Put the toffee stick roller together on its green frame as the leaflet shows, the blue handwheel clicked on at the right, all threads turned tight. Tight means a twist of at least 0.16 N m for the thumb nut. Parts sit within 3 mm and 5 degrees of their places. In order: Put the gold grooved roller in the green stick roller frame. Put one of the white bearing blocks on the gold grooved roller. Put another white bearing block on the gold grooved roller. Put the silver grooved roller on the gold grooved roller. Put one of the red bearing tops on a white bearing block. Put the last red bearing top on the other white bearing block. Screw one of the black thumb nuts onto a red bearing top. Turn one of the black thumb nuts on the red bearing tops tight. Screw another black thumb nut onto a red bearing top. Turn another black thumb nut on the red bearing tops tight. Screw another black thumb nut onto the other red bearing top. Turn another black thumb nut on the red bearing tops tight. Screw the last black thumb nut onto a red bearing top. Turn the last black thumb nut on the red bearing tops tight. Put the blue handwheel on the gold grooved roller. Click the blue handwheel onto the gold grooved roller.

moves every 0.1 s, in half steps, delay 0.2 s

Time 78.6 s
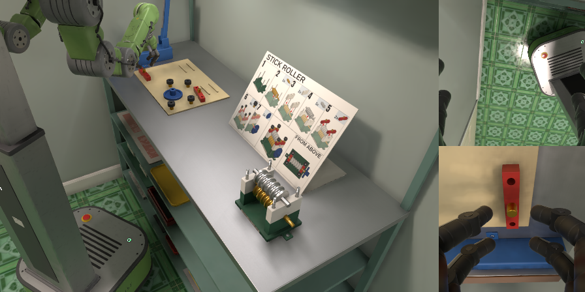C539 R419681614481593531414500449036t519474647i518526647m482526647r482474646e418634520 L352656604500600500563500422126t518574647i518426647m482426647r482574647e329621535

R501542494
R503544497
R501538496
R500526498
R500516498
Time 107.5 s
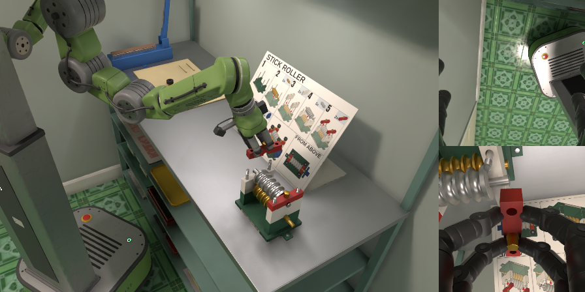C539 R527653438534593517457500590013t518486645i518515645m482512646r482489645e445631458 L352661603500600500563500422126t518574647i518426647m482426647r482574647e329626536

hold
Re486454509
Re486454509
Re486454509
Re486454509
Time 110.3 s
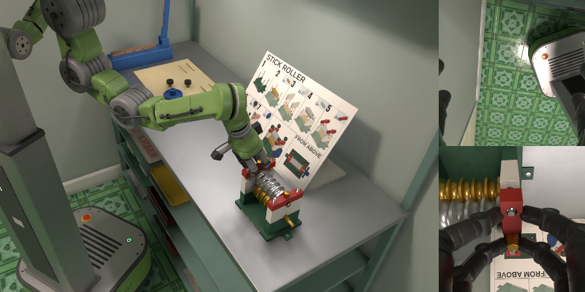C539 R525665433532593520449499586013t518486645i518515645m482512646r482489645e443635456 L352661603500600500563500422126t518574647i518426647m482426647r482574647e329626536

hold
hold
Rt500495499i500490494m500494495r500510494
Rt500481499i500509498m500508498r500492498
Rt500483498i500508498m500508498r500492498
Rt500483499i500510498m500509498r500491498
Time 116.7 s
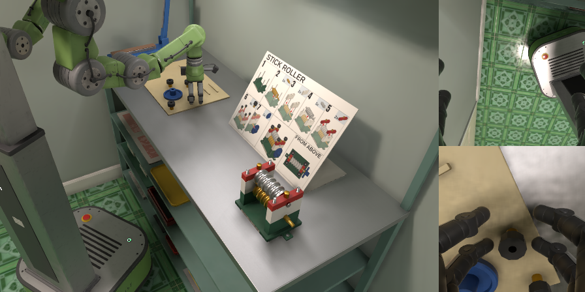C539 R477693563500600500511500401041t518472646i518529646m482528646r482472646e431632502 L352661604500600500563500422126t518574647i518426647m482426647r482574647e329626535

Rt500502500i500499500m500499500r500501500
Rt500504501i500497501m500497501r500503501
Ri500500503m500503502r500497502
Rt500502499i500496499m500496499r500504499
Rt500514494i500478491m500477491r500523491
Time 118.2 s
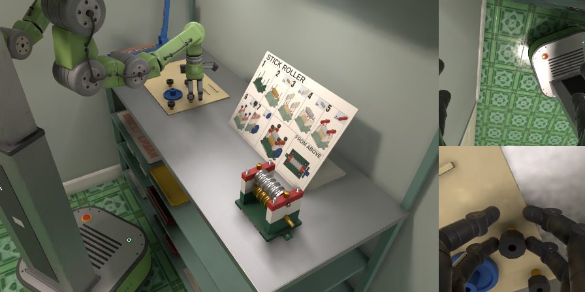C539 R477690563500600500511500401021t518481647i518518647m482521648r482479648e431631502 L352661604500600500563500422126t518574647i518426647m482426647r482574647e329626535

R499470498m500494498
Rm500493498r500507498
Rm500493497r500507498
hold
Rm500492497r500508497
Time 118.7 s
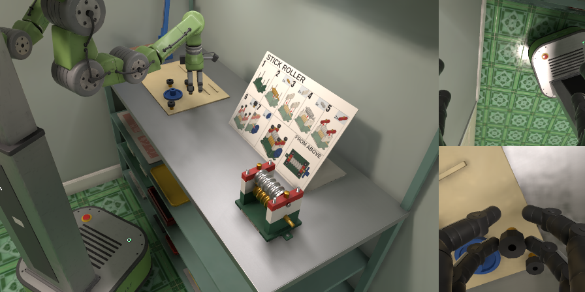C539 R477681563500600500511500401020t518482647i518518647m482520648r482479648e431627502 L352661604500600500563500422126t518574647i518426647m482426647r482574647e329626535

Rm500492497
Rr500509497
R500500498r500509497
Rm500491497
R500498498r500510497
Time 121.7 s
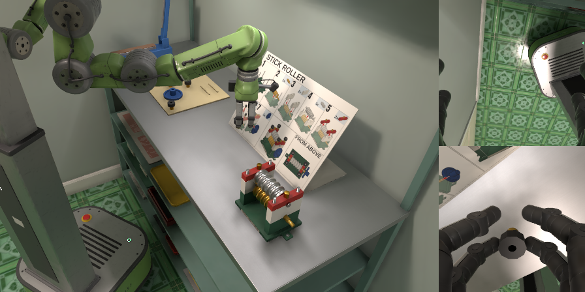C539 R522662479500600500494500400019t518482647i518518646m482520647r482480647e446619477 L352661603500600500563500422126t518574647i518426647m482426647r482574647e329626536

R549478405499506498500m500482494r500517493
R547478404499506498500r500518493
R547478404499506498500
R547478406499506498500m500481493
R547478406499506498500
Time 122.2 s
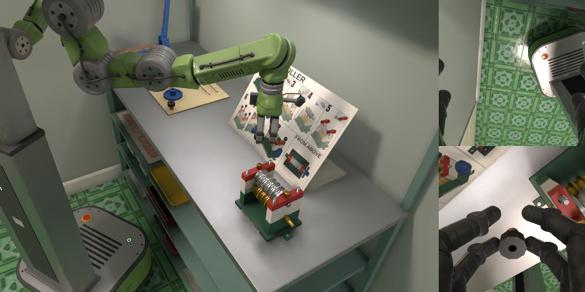C539 R535657454500600500489500401019t518482647i518518646m482520647r482481647e459612467 L352661603500600500563500422126t518574647i518426647m482426647r482574647e329626536

R547478406499504498500r500518493
R549478405499504498500m500480493
R549482407499506498500
R546486410499506496500m500480492r500519492
R539496423499504496500
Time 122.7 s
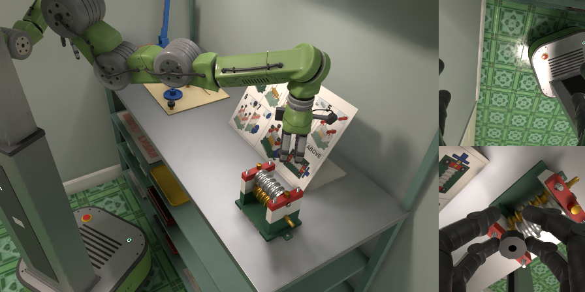C539 R548652428499600500484500401019t518482647i518518646m482520647r482481647e475601454 L352661603500600500563500422126t518574647i518426647m482426647r482574647e329627536

R529510445m500479492
R517514471497502497500
R507508489
Rr500520492e498520501
Rm500478491
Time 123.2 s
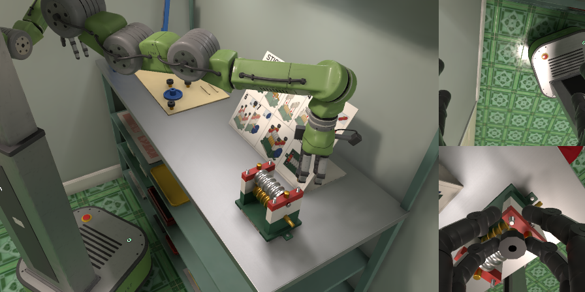C539 R556653413499600499481499402019t518482647i518518647m482520647r482481647e485590443 L352661603500600500563500422126t518574647i518426647m482426647r482574647e329627536

R496500501500500498500
hold
R496498499
Rr500521492
Rm500477491
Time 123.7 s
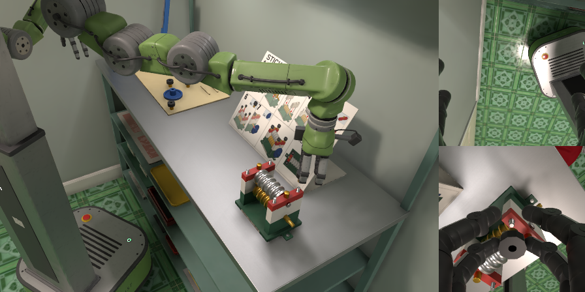C539 R556653413501600499481499402019t518482647i518518647m482520647r482481647e485592443 L352661603500600500563500422126t518574647i518426647m482426647r482574647e329627536

R495496503
Rm500477490
hold
Rr500522491
Rm500477490
R496500499m500476490
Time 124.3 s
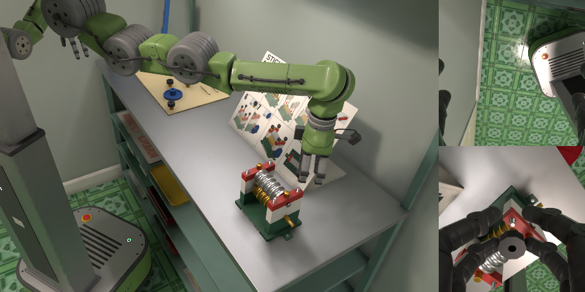C539 R556653413501600499481499402019t518482647i518518647m482519647r482480647e485592444 L352661603500600500563500422126t518574647i518426647m482426647r482574647e329627536

R494514499
R494526499502500499500r500523491
R494528499
R496522499
R498518500r500523490
R498516501r500524490
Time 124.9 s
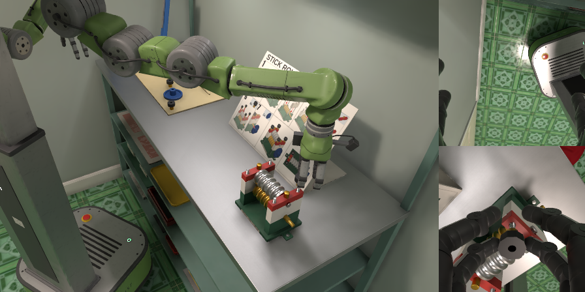C539 R556658413501600500481500402019t518482647i518518647m482519647r482481647e484595443 L352661603500600500563500422126t518574647i518426647m482426647r482574647e329627536

R496508501m500475489
hold
hold
R494500492502550500500r500524490
R489500485502600500500
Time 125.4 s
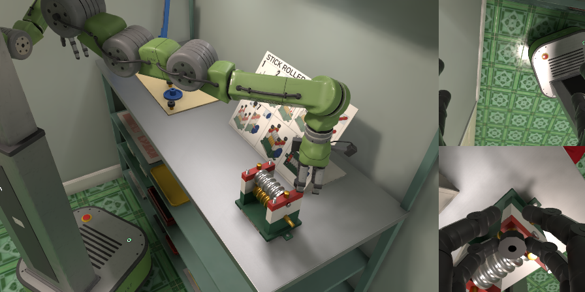C539 R556661413501600500481500402019t518482647i518518646m482519647r482481647e484597443 L352661603500600500563500422126t518574647i518426647m482426647r482574647e329627536

R485498484500620500500m500474489r500525490
R482498488500620500500
R481498491500620500500
R479498495500620502500r500525489
R478498499500622502500r500526489
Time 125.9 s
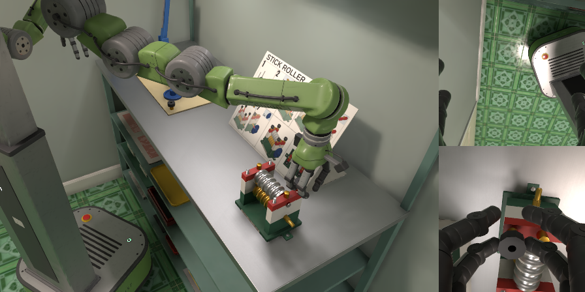C539 R554661410501600500416501446019t518482647i518518647m482519647r482481647e483601442 L352661603500600500563500422126t518574647i518426647m482426647r482574647e329627536

R479498503500622500500m500474489
R480498508500620500500
R481498510502620500500
R485498513502620500500
R488498516502620500500m500473488r500527488
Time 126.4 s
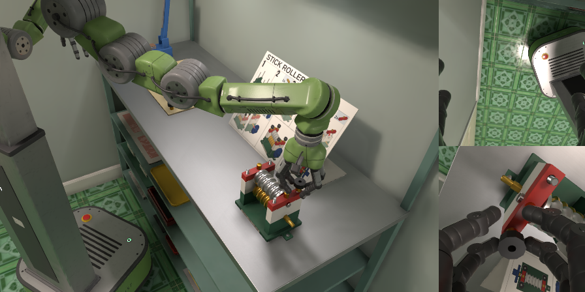C539 R549661410500600499415501552019t518482647i518518647m482519647r482480647e479609443 L352661603500600500563500422126t518574647i518426647m482426647r482574647e329627536

R492498517502620500500
R496498518500620500500
R500498518500620500500
R504498517502620500500r500527488
R507498514502622500500r500528488
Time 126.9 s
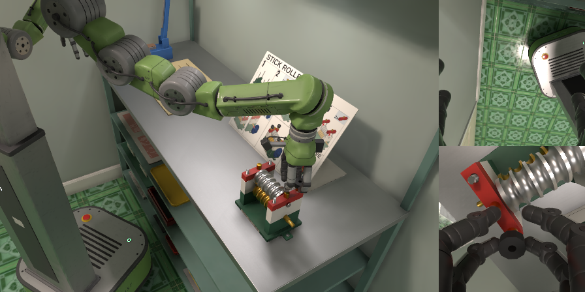C539 R547662414500600500510500600019t518482647i518518647m482519647r482481647e478615445 L352661603500600500563500422126t518574647i518426647m482426647r482574647e329627536

R509498512500622500500
R512498509500620500500m500472488r500528487
R513498505500620500500
R514496501500620498500
R515496497500620498500r500528487
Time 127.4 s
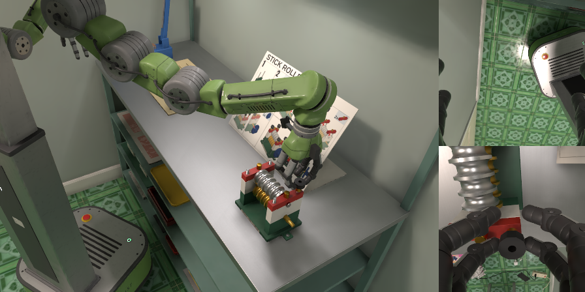C539 R550662418500600500594500535019t518482647i518518647m482519647r482481647e480615447 L352661603500600500563500422126t518574647i518426647m482426647r482574647e329627536

R514496493500622498500m500471487
R511496490500614498500r500529487
R506496493500572498500
hold
R496496499500504500500
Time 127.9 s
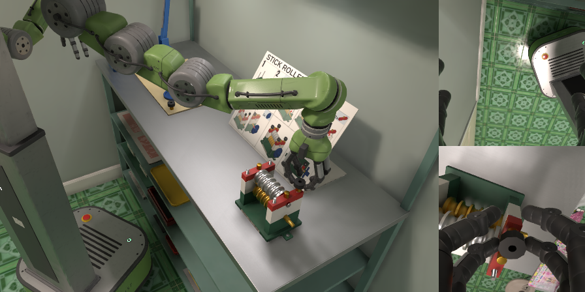C539 R555662417500600500573500432019t518482647i518518647m482519647r482481647e484609446 L352661603500600500563500422126t518574647i518426647m482426647r482574647e329627536

hold
Rm500470487
Rt500490500i500510500m500492497r500508497
Rm500512500r500488500
Rm500511499r500489499
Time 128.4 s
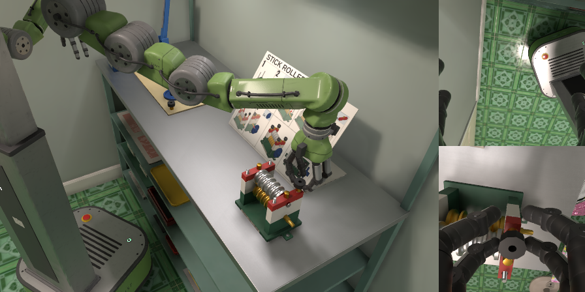C539 R555662417500600500565500424020t518482647i518518647m482519647r482481647e484608445 L352661603500600500563500422126t518574647i518426647m482426647r482574647e329627536

Rm500511499r500489499
hold
Rm500500501r500499500
Rm500498501r500502501
Rm500497501r500503501
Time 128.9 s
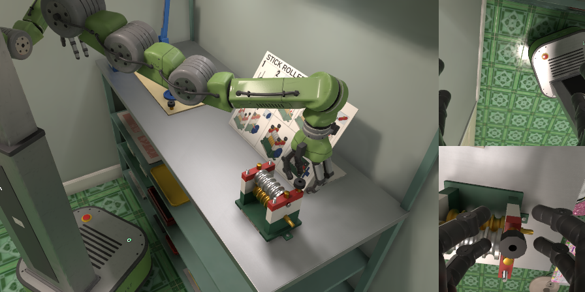C539 R555661417500600500565500424039t518472647i518528647m482531646r482469646e484607445 L352661603500600500563500422126t518574647i518426647m482426647r482574647e329627536

hold
hold
hold
R491498504500452498500
R484498508500404498500
R480500508500384500500
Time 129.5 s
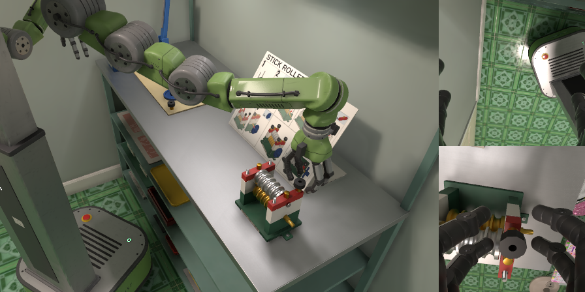C539 R555661417500600500565500424039t518472647i518528647m482528647r482472647e484607445 L352661603500600500563500422126t518574647i518426647m482426647r482574647e329627536

R481498504500382500500
R480498499500382500500
R478498497500384500500
R479498493500382500500
R482498488500382500500
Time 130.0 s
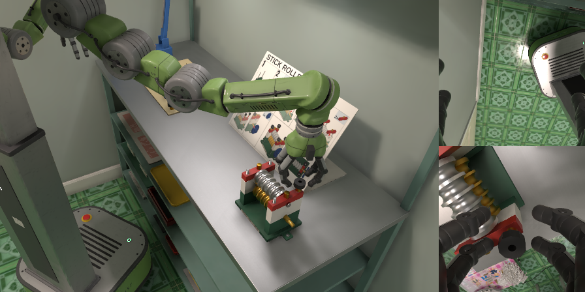C539 R551661418501600500599499514039t518472647i518528647m482528647r482472647e481614446 L352661603500600500563500422126t518574647i518426647m482426647r482574647e329627536

R485498486500382502500
R489498485498384501500
R494498482500382500500e498496491
R496498483500382500500
R498498483500384500500
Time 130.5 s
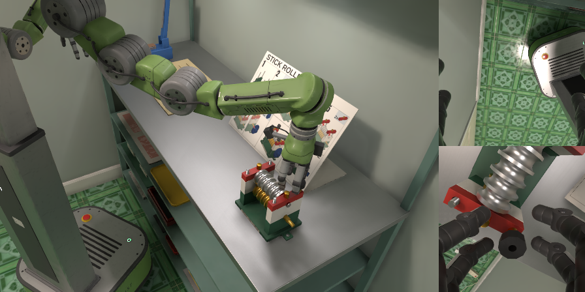C539 R547661415500600500533500594039t518472647i518528647m482528647r482472647e478615445 L352661603500600500563500422126t518574647i518426647m482426647r482574647e329627536

R502496482500384500500
R506496483500382500500
R511496488500382498500
R512498493500384498500
R514498495500384498500
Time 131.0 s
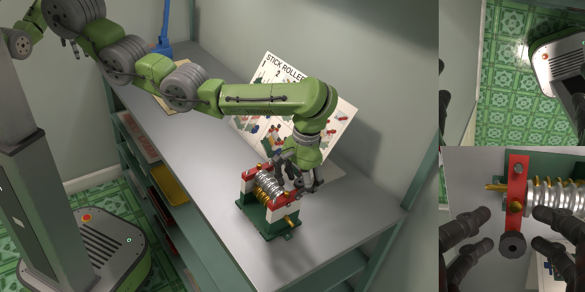C539 R548661411499600500432499573039t518472647i518528647m482528647r482472647e479610443 L352661603500600500563500422126t518574647i518426647m482426647r482574647e329627536

R515498497499382498500
R514498501499382498500
R513496505500384498500
R512496509500384500500
R510498511499384498500
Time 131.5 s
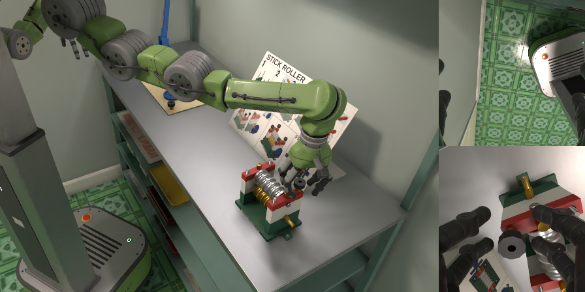C539 R553662410500600500404500473039t518472647i518528647m482528647r482472647e483602442 L352661603500600500563500422126t518574647i518426647m482426647r482574647e329627536

R507498514500382498500
R504498517500384500500e503488507
R500496516500392500500e500494508
R498498510500432500500
R498498501500474498500
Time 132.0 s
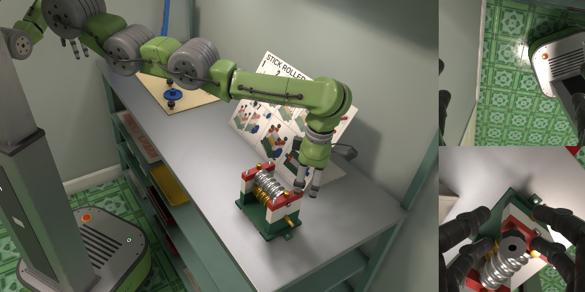C539 R556661413500600500479500402039t518472647i518528647m482528647r482472647e485595443 L352661603500600500563500422126t518574647i518426647m482426647r482574647e329627536

R496498499
hold
hold
R496498499500502500500t500503500i500497500m500496500r500503500
Rt500505500i500495500m500494500r500505500
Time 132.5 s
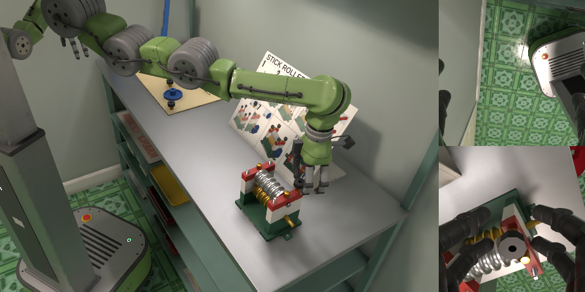C539 R556662414500600500510500401039t518472647i518528647m482528647r482472647e485596444 L352661603500600500563500422126t518574647i518426647m482426647r482574647e329627536

Rt500505500r500505500
Rt500505500i500495500m500494500r500505500
R496500499500502500500t500505500i500495500m500494500r500505500
R496500499500510500500t500504500i500495500r500505500
R494498492500548500500t500506498i500491497m500489496r500510497
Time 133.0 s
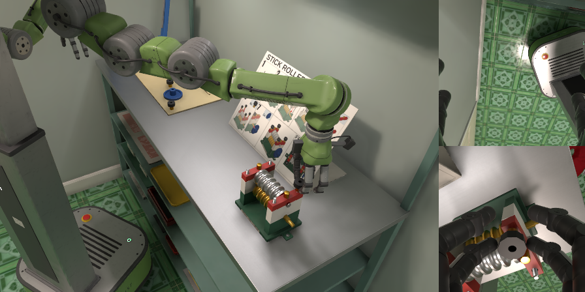C539 R556662414500600500509500400029t518478647i518523647m482522647r482477647e485596444 L352661603500600500563500422126t518574647i518426647m482426647r482574647e329627536

R493498486500592500500t500512495i500482493m500479491r500520492
R490498483500616500500t500500501i500500501m500497499r500503499
R487498485500620500500t500496502r500503500
R482498488500620500500i500509504m500497500
R480498489500620500500r500505499
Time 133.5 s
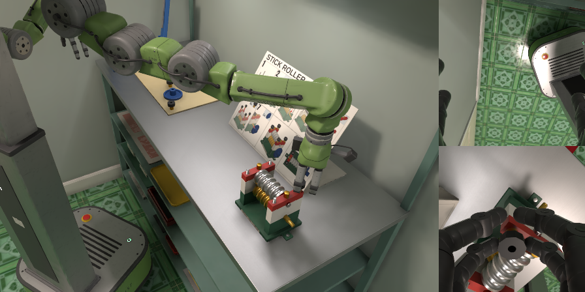C539 R556662412500600500454500411004t518489644i518509643m482520647r482480647e485597443 L352661603500600500563500422126t518574647i518426647m482426647r482574647e329627536

R479498493500622500500m500495499
R478498497500622500500i500501500r500506499
R479498501500620500500r500507499
R480498506500620500500m500494498r500507498
R482498508500620502500r500508498
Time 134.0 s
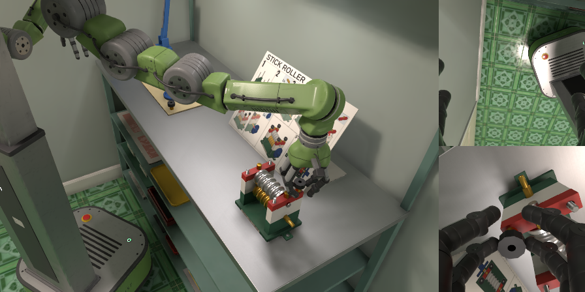C539 R551662409500600500400500504020t518482647i518518647m482520647r482479647e481606442 L352661603500600500563500422126t518574647i518426647m482426647r482574647e329627536

R483498512501620502500m500493498
R486498515502620500500
R490498516500620500500m500492497r500509497
R494498517500620500500
R496498518502620500500r500510497
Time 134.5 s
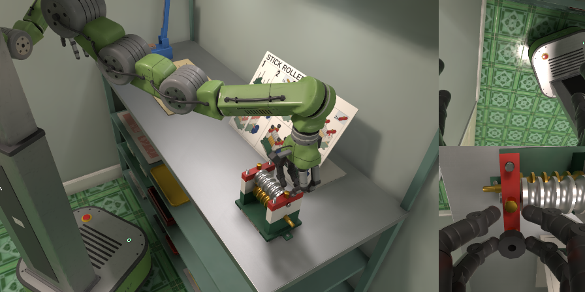C539 R548662412500600500460500592020t518482647i518518647m482520647r482479648e478613444 L352661603500600500563500422126t518574647i518426647m482426647r482574647e329627536

R502498517502620500500m500491497r500510497
R507498516500620500500
R509496514500620500500m500490497
R510498511502622500500r500511496
R513498505502622500500m500489497
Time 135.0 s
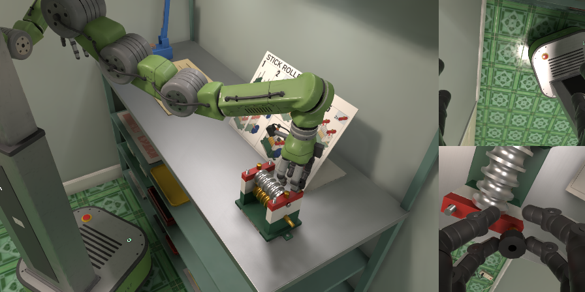C539 R548662417500600500565500576020t518482647i518518647m482521647r482480647e479616446 L352661603500600500563500422126t518574647i518426647m482426647r482574647e329627536

R514496503500620500500
R515496499500620498500m500488496r500511496
R515496495500620498500m500487496
R512496491500620500500
R509496488498614500500m500486496r500512496
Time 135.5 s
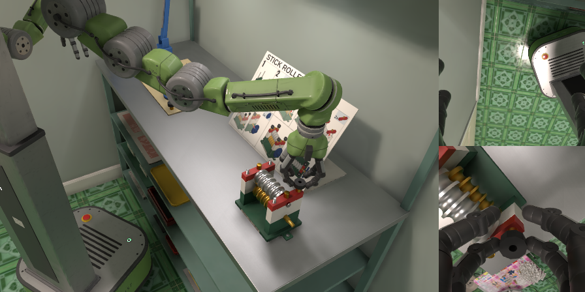C539 R553662418500600500597500475020t518482647i518518647m482521647r482481647e482612446 L352661603500600500563500422126t518574647i518426647m482426647r482574647e329627536

R504496491499572498500
R499496496500526498500
Rm500485495r500513496
hold
Rt500497500i500503500m500487495r500510496
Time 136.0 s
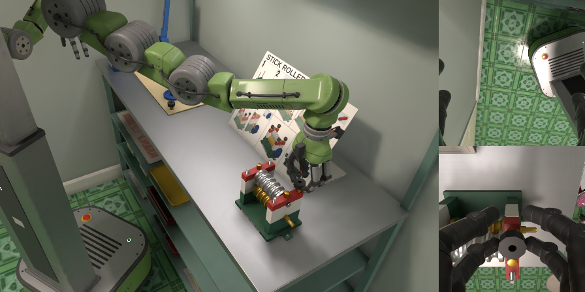C539 R555662416500600500552500415020t518482647i518518647m482520647r482480647e484607445 L352661603500600500563500422126t518574647i518426647m482426647r482574647e329627536

Rt500492500i500508500m500494496r500504496
Ri500508500m500495496r500503496
Rm500496496r500502497
Rm500497497r500502498
R496494501m500498498r500501499
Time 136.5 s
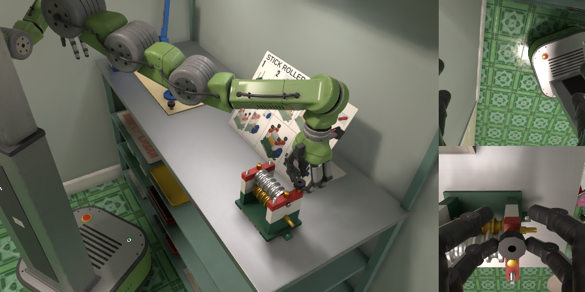C539 R555662416500600500553500415034t518475647i518525647m482520646r482479645e484607445 L352661603500600500563500422126t518574647i518426647m482426647r482574647e329627536

R495496503500490500500m500499499r500500499
R490496506500450500500m500501500r500499500
R486496509500408500500r500498501
R483498510500386500500m500502501r500497502
R480500508500382500500m500502501r500496502
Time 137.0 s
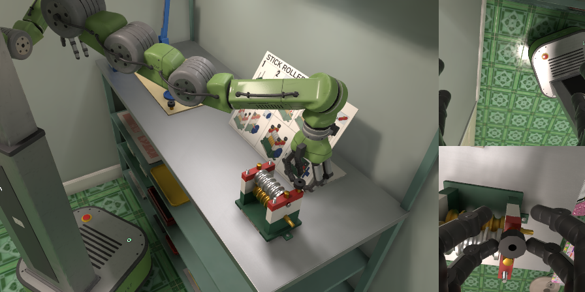C539 R555662417500600500572500431036t518474647i518526647m482522644r482478644e484608445 L352661603500600500563500422126t518574647i518426647m482426647r482574647e329627536

R479498503500382500500m500503502
R478498499500380500500
R479498495500380500500m500503501
R482498490500380500500
R484498488500380500500m500501500
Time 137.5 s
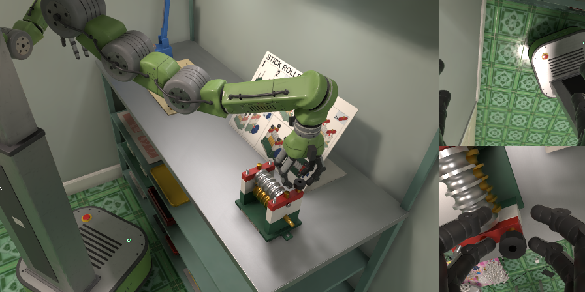C539 R550662418500600500595500532036t518474647i518526647m482525646r482474646e480615447 L352661603500600500563500422126t518574647i518426647m482426647r482574647e329627536

R485498484500380500500
R490498483500380502500
R494498482500380500500
R498498483500380500500
R500498482498382500500
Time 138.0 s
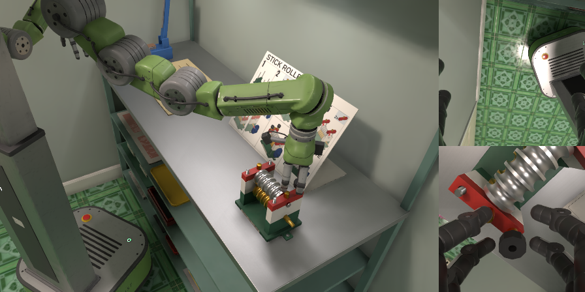C539 R547662414500600500513500599036t518474647i518526647m482526646r482474647e478615445 L352661603500600500563500422126t518574647i518426647m482426647r482574647e329627536

R504496482499382498500
R508498485500380498500
R511498490500380500500
R514498493500382500500
R515496497500382498500
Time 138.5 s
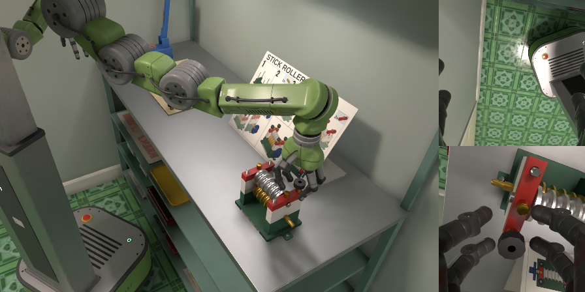C539 R549662410500600500417500555036t518474647i518526647m482526646r482474647e479609443 L352661603500600500563500422126t518574647i518426647m482426647r482574647e329627536

R516496500499382498500
R516496504499382498500
R513496507500380498500
R510498511500380498500
R507498512500382498500
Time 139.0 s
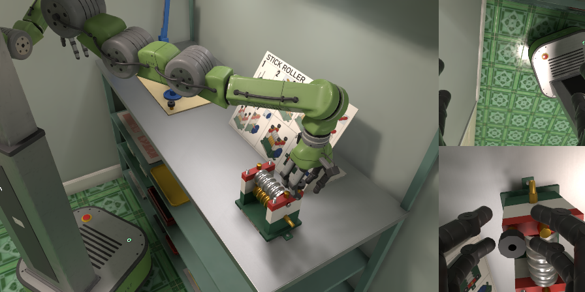C539 R554662410500600500413500451036t518474647i518526647m482526646r482474647e483600442 L352661603500600500563500422126t518574647i518426647m482426647r482574647e329627536

R505498515500382500500
R502498517500390500500
R500496510500430498500
R497496503500474498500
R494498499
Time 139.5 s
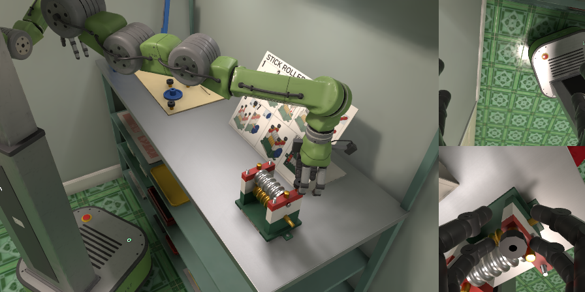C539 R556662414500600500499500400036t518474647i518526647m482526646r482474647e485593443 L352661603500600500563500422126t518574647i518426647m482426647r482574647e329627536

hold
hold
Rt500503500i500497500m500497500r500503500
Rt500505500i500495500m500495500r500505500e500506500
Rt500505500i500495500
R496500499500502500500t500505500i500495500m500495500r500505500e502512500 Le500498500
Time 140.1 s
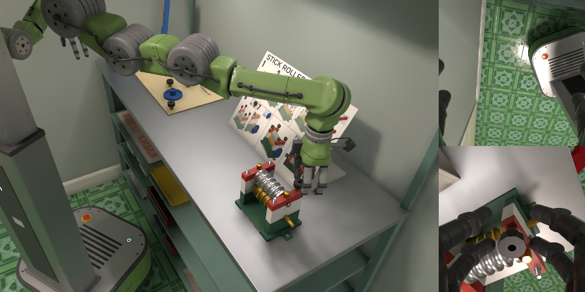C539 R556662414500600500504500400036t518474647i518526647m482526646r482474647e485593444 L352661603500600500563500422126t518574647i518426647m482426647r482574647e329627536

R498498500t500501500i500498500m500498500r500502500e502510500 Le500496500
R496498499500508500500t500507498i500489497m500490497r500511497
R496496493500548500500t500514494i500479491m500479491r500521491
R493498486500592500500t500519491i500473487m500472487r500528487
R490498483500614500500t500512494i500484492m500475489r500524489
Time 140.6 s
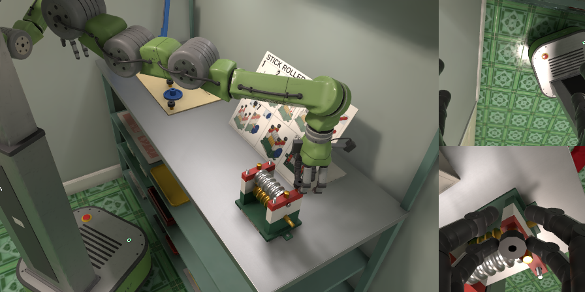C539 R556662414500600500501500400022t518481646i518519646m482521647r482479647e485596444 L352661603500600500563500422126t518574647i518426647m482426647r482574647e329626536

R487496485500620500500t500490505i500514507m500498501r500501501
R482496488500620500500i500515507
R480496489500618500500m500497501r500502501
R479498493500618500500
R480500497500620502500t500499500m500495499r500505499
